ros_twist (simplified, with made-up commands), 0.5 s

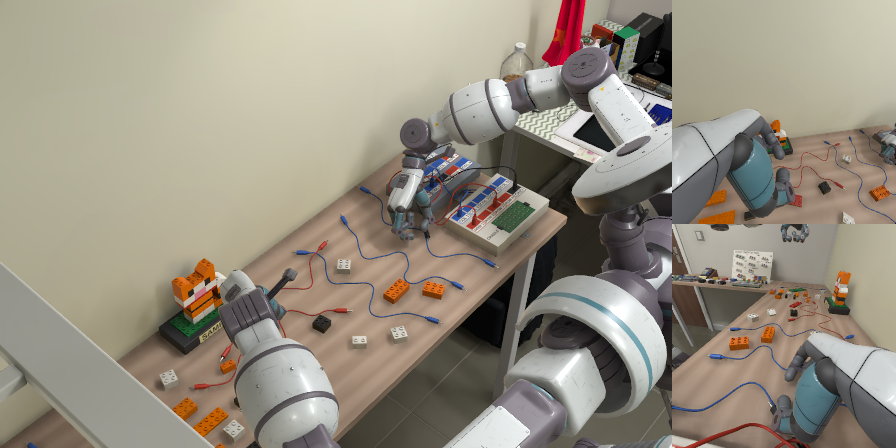R 693 -166 19, -46 6 -89, 12 99 1, 14, tips 24 34 133, 26 83 135, 9 54 93. L 638 399 276, 1 -58 -82, -100 0 -1, 6, tips 24 -39 133, 26 -78 135, 8 -54 92. Camera -244 1157 1560, 50 -54 -68, -74 -67 -1

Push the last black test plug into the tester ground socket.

right_twist: {linear: {x: 0.000, y: 0.001, z: -0.015}, angular: {x: 0.00, y: 0.00, z: 0.00}}
right_gripper: {position: 0.014}
right_thumb: {thumb_x: 0.000, thumb_y: 0.000, thumb_z: 0.000}
right_index: {index_x: 0.000, index_y: 0.000, index_z: 0.000}
right_middle: {middle_x: 0.000, middle_y: 0.000, middle_z: 0.000}
left_twist: {linear: {x: 0.000, y: 0.000, z: 0.000}, angular: {x: 0.00, y: 0.00, z: 0.00}}
left_gripper: {position: 0.006}
left_thumb: {thumb_x: 0.000, thumb_y: 0.000, thumb_z: 0.000}
left_index: {index_x: 0.000, index_y: 0.000, index_z: 0.000}
left_middle: {middle_x: 0.000, middle_y: 0.000, middle_z: 0.000}
